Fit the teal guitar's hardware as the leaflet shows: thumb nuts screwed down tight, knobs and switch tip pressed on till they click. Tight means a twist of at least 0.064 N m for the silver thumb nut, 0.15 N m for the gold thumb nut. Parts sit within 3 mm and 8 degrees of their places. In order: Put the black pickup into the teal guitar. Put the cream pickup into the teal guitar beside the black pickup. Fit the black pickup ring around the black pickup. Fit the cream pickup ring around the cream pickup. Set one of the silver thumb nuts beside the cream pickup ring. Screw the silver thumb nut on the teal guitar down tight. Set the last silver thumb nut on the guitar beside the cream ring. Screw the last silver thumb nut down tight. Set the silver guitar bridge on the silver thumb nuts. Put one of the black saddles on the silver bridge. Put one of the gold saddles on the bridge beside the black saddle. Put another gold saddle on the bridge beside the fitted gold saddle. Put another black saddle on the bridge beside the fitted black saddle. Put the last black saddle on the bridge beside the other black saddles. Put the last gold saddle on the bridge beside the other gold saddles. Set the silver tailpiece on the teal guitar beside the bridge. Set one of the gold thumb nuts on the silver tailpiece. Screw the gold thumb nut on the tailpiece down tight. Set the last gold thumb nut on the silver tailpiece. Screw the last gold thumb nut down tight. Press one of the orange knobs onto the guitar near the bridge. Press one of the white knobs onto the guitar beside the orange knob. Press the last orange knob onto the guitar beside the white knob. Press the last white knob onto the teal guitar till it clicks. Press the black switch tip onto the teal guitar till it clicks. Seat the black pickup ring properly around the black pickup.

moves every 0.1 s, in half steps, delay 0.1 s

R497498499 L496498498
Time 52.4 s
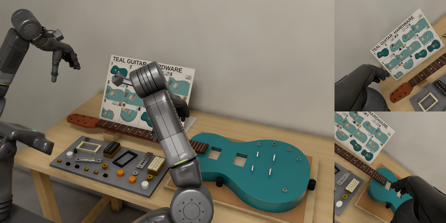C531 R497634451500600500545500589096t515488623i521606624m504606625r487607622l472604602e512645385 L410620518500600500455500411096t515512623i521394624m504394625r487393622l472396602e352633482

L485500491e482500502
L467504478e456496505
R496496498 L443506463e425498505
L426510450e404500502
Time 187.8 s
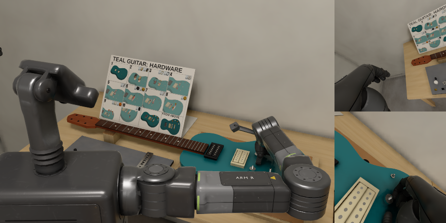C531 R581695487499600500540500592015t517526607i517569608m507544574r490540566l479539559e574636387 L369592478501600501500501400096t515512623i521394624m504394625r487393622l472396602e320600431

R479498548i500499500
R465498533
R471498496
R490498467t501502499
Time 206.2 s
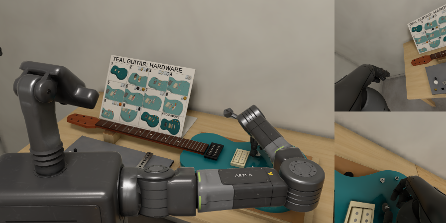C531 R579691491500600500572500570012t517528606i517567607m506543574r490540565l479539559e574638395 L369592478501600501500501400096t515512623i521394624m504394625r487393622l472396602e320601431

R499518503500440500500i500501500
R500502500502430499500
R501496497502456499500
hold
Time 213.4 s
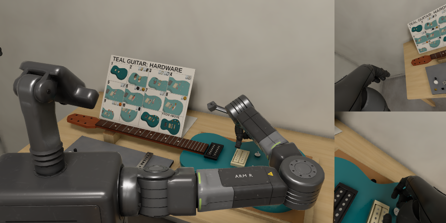C531 R562680493500600500549500587020t517523607i517571608m506544574r490540566l479539559e574638396 L369592478501600501500501400096t515512623i521394624m504394625r487393622l472396602e320601431

R427498507500460500500
R428498508500460500500
R428498508500460500500
R427498507499460503500
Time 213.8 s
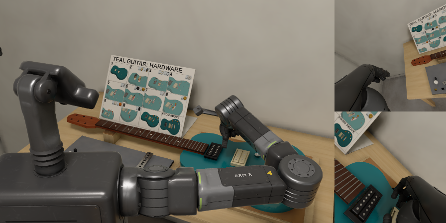C531 R547680494501600500523500597020t517523607i517571608m506544574r490540566l479539559e574639399 L369592478501600501500501400096t515512623i521394624m504394625r487393622l472396602e320601431

R429498506499460503500
R427498507500460500500e498504528
R427498507500460500500
R427496507500460500500
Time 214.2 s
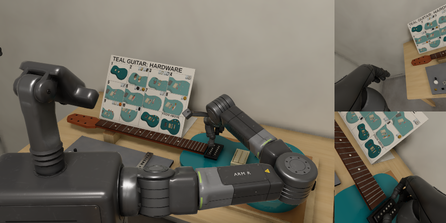C531 R535680496500600499498501600020t517523607i517571608m506544574r490540566l479539559e573641404 L369592478501600501500501400096t515512623i521394624m504394625r487393622l472396602e320601431

R427500507501460502500
R427498507501460502500
R429498506500460500500
R430498507500460500500
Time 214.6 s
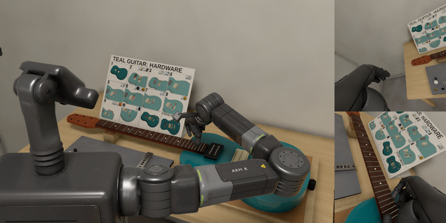C531 R518680497500600500467500594020t517523607i517571608m506544574r490540566l479539559e572643412 L369592478501600501500501400096t515512623i521394624m504394625r487393622l472396602e320601431

R428498508500460500500
R427498507501460502500
R427498505501460502500
R429498506500462500500
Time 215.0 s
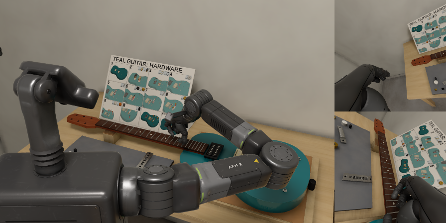C531 R504680499500600500441500581020t517523607i517571608m506544574r490540566l479539559e568646422 L369592478501600501500501400096t515512623i521394624m504394625r487393622l472396602e320601431

R429498506500462500500
R429500506500460500500e467506556
R429504506500460500500
R434514506500460500500
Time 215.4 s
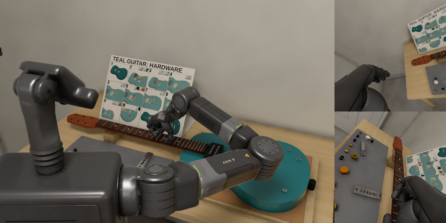C531 R489681501500600500421501562020t517523607i517571608m506544574r490540566l479539559e562649433 L369592478501600501500501400096t515512623i521394624m504394625r487393622l472396602e320601431

R440528505501462502500
R454552502501472502500
R470570502500486500500
R487574500500494500500
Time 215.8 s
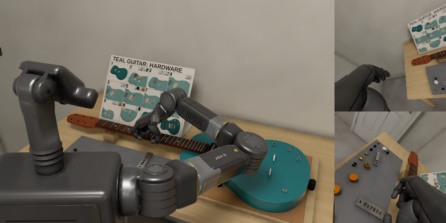C531 R477686502500600500408500540020t517523607i517571608m506544574r490540566l479539559e555653442 L369592478501600501500501400096t515512623i521394624m504394625r487393622l472396602e320601431

R496566497
R501554497
R501540497
R499520498
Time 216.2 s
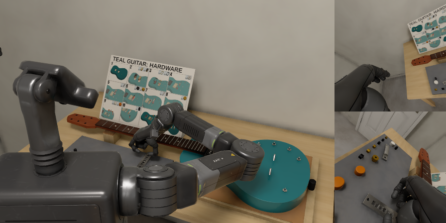C531 R475699502500600499407500537020t517523607i517571608m506544574r490540566l479539559e554659442 L369592478501600501500501400096t515512623i521394624m504394625r487393622l472396602e320601431

hold
hold
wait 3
R504498498
hold
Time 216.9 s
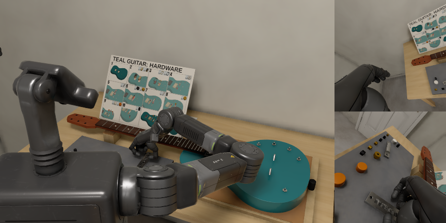C531 R475703502500600500407500537020t517523607i517571608m506544574r490540566l479539559e554660442 L369592478501600501500501400096t515512623i521394624m504394625r487393622l472396602e320601431

hold
hold
R500500496
R498504496500502500500
R498510496
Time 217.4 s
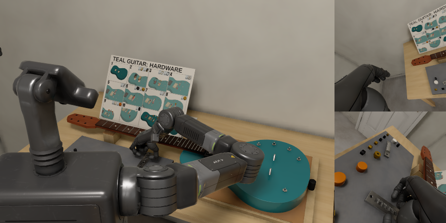C531 R476703502500600500407500538020t517523607i517571608m506544574r490540566l479539559e554660441 L369592478501600501500501400096t515512623i521394624m504394625r487393622l472396602e320601431

R499516498
R501518497
R501514497
R501508497
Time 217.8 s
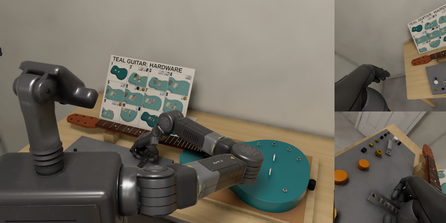C531 R475707502500600500408500538020t517523607i517571608m506544574r490540566l479539559e554661441 L369592478501600501500501400096t515512623i521394624m504394625r487393622l472396602e320601431

hold
hold
Rt500503500i500497500
Rt501509500i501492500
Rt500512500i501488500
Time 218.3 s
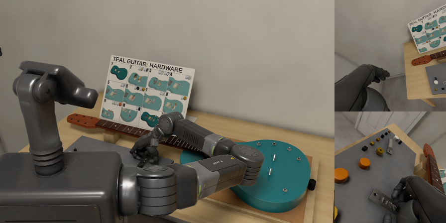C531 R475708502500600500408500538019t517523607i517571608m506544574r490540566l479539559e554662441 L369592478501600501500501400096t515512623i521394624m504394625r487393622l472396602e320601431

Ri501493500
Rt500498499i500500499m500500499
Rt500501497i501497497m500500497r500500498l500500498
Rt500503496i501494496r500500497
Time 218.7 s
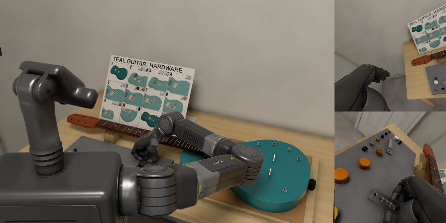C531 R476708502500600500408500538010t517529608i517566609m506544574r490540566l479539559e554662441 L369592478501600501500501400096t515512623i521394624m504394625r487393622l472396602e320601431

Rm500500497r500500497l501500497
Rt501507498i501492498m500500497r500500497
Rm500500497r500500497l501500498
Rm500500497r500500497l500500498
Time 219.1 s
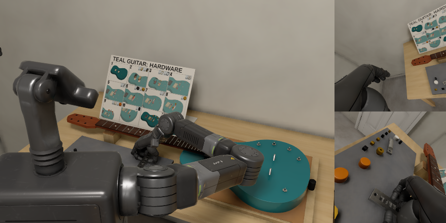C531 R476708502500600500408500538011t517529606i518565607m506544570r490540562l479540556e554662441 L369592478501600501500501400096t515512623i521394624m504394625r487393622l472396602e320601431

Rt501507497m500500497r500500497l500500498
R500496500e501492502
R500492500m500500497r500501497l500501498
R499488498
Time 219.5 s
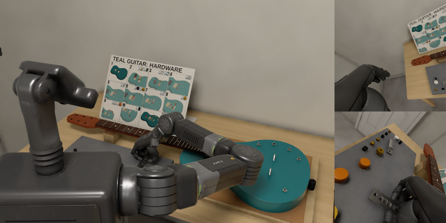C531 R475708502500600500408500538011t518529606i518564608m506544566r491540559l479540554e554661441 L369592478501600501500501400096t515512623i521394624m504394625r487393622l472396602e320601431

R499482498
R501478497m500501498r499501499l500501498
R501474497
R501472497
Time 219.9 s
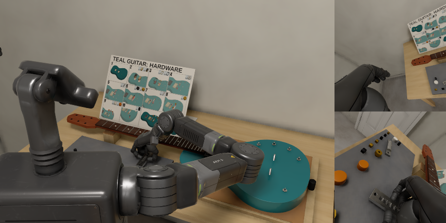C531 R476705502500600500408500538011t518529606i518564608m506544564r490541557l479541552e554660441 L369592478501600501500501400096t515512623i521394624m504394625r487393622l472396602e320601431

R500480500r500502499
hold
R499498498
hold
